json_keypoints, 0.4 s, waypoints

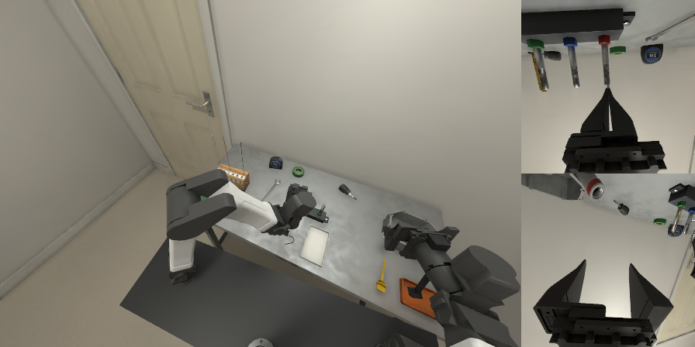R 356 -292 202, 94 17 -29, -20 98 -8, 75. L 441 12 114, 95 -4 -29, 4 100 -3, 1. Camera 27 26 703, 61 22 -76, 34 -94 0
{"right": {"points": [243.1, -312.3, 236.6, 365.7, -338.1, 205.5, 346.6, -245.3, 198.4]}, "left": {"points": [326.3, 17.2, 149.1, 441.2, 22.5, 113.5, 440.5, 1.5, 114.1]}}

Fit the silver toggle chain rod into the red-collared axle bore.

{"right": {"points": [243.1, -312.3, 236.6, 365.6, -338.0, 205.5, 346.5, -245.2, 198.4]}, "left": {"points": [325.7, 17.8, 146.8, 440.9, 32.9, 111.0, 439.5, -7.0, 111.8]}}
